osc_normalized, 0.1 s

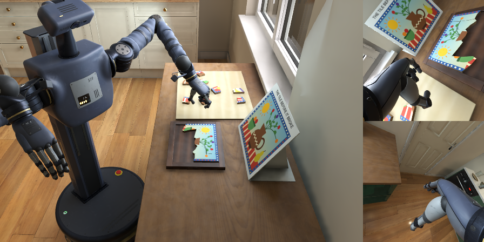R 420 -320 313, 0 0 -100, 100 0 0, 96, tips 15 -12 123, 21 106 124, 4 106 125, -13 107 122, -28 104 102. L 369 429 73, -1 0 -100, -99 -12 1, 35, tips 15 -12 111, 15 -81 112, 7 -44 74, -10 -40 66, -22 -39 60. Base. Camera 1071 -532 891, -51 60 -61, 77 64 -1

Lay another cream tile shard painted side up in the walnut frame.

[0.000, 0.000, 0.000, 0.000, 0.000, 0.000, -1.00, 0.000, 0.000, 0.000, 0.000, 0.000, 0.000, 0.000, 0.000, 0.000, 0.000, 0.000, 0.000, 0.000, 0.000, 0.000, -0.046, 0.117, -0.001, -0.001, -0.004, 0.268, 0.27, 0.000, 0.000, 0.000, 0.000, 0.000, 0.000, 0.000, 0.000, 0.000, 0.000, 0.000, 0.000, 0.000, 0.000, 0.000, 0.000, 0.000, 0.000]
